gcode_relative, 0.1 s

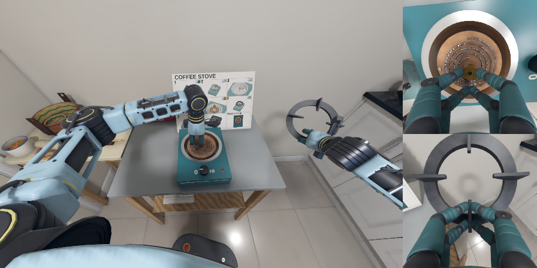R 579 -321 149, 81 -13 -58, -16 -99 0, 0, tips 19 -7 131, 19 7 130, -19 8 130, -19 -7 130. L 487 127 96, 0 0 -100, -97 -23 0, 17, tips 18 16 130, 19 -17 130, -19 -5 130, -19 5 130. Base. Head 14 48. Camera 131 18 560, 65 16 -74, 24 -97 0

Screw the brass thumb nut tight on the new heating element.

T1 G91 G1 X0.0 Y0.0 Z0.0 A0.0 B0.0 C0.0 S0.3
T2 G91 G1 X4.0 Y-1.3 Z0.0 A0.0 B0.0 C-12.7 S2.4
